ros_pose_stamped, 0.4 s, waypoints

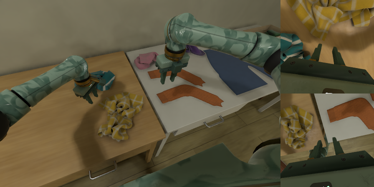R 434 -262 1021, 0 0 -100, -1 -100 0, 35. L 554 76 889, -1 0 -100, -75 66 1, 36. Base. Head -20 52. Camera 126 -26 1399, 58 -21 -79, -34 -94 0
right_pose: {position: {x: 0.4339, y: -0.2622, z: 1.0207}, orientation: {x: 1.000, y: -0.006, z: 0.002, w: 0.000}}
right_gripper: {position: 0.0350}
left_pose: {position: {x: 0.5537, y: 0.0761, z: 0.8885}, orientation: {x: 0.411, y: -0.912, z: -0.002, w: 0.002}}
left_gripper: {position: 0.0361}
base: {forward: 0.0000, left: 0.0000, turn_left: 0.000}
head: {pan: -0.349, tilt: 0.908}

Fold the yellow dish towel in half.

right_pose: {position: {x: 0.4338, y: -0.2622, z: 1.0206}, orientation: {x: 1.000, y: -0.006, z: 0.002, w: 0.000}}
left_pose: {position: {x: 0.5588, y: 0.0595, z: 0.8612}, orientation: {x: 0.338, y: -0.941, z: -0.004, w: 0.000}}
